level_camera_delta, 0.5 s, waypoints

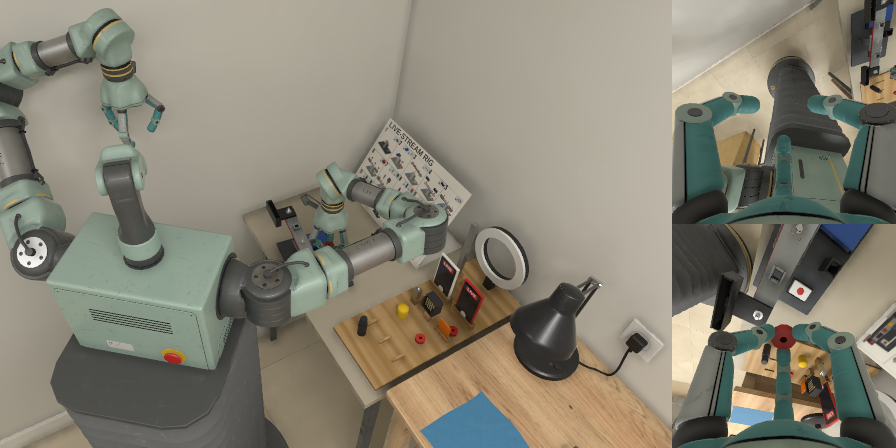R 46 1125 968, 0 100 0, 92 0 39, 23, tips 0 -20 146, 17 10 146, -17 9 146. L -407 768 965, 0 100 -1, 83 1 56, 59, tips 0 38 139, 32 -19 139, -32 -19 139. Base. Camera 1340, 4 73 68, 100 -6 0

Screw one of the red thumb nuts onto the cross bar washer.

R431518578501467501485t500514494i484490491m516491491 L499500501500500500501t500500500i500500500m500500500 B500501500
